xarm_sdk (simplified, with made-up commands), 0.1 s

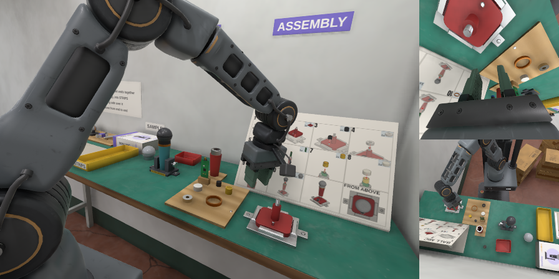R 432 -276 96, 14 12 -98, -69 72 -1, 32. Base. Camera -63 -305 319, 92 31 -25, 34 -94 7
arm.set_servo_cartesian([432.2, -276.5, 96.4, -179.6, 10.4, -136.4])
arm.set_gripper_position(293)
base.move(0.0, 0.0, 0.0)

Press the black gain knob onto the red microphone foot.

arm.set_servo_cartesian([462.1, -231.2, 87.6, -179.3, 13.3, -133.3])
base.move(0.3, 0.0, 0.0)
